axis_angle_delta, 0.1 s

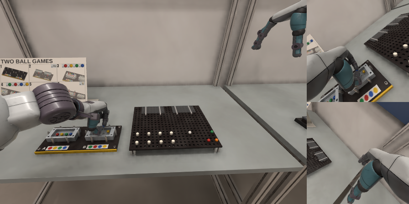R 603 -676 1138, 0 0 -100, 100 0 0, 119, tips 21 -14 152, 30 130 154, 6 130 155. L 760 -20 846, 11 -7 -99, -85 51 -14, 0, tips 24 -45 133, 27 -71 136, 9 -55 84. Base. Head -23 31. Camera 263 -35 1243, 79 -34 -52, -39 -92 0

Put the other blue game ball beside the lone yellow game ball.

right position: 0.0 0.0 0.0; thumb: 0.0 0.0 0.0
left position: 0.0 0.0 -0.8; rotation: -0.43 -0.88 0.22 0.1; thumb: 0.1 -0.2 -0.1; index: 0.0 0.3 -0.1; middle: 0.0 0.0 0.0
base: 0.0 0.0 0.0
